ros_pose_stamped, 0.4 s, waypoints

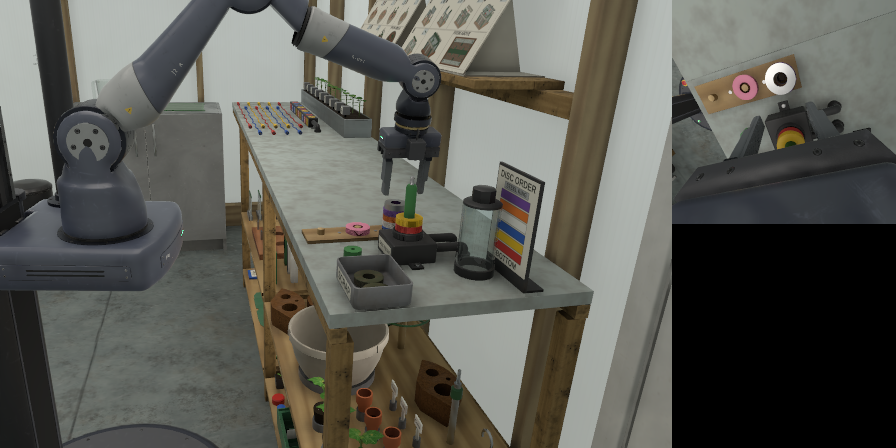R 619 91 119, -3 15 -99, 98 19 0, 62. Base. Camera 414 -975 434, 6 94 -35, 100 -6 4
pose: {position: {x: 0.6188, y: 0.0912, z: 0.1192}, orientation: {x: -0.635, y: -0.769, z: -0.048, w: 0.057}}
gripper: {position: 0.0623}
base: {forward: 0.0000, left: 0.0000, turn_left: 0.000}

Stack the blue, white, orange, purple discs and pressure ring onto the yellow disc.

pose: {position: {x: 0.6154, y: 0.1410, z: 0.0912}, orientation: {x: -0.637, y: -0.771, z: 0.000, w: 0.000}}
base: {forward: 0.0000, left: 0.0001, turn_left: 0.000}
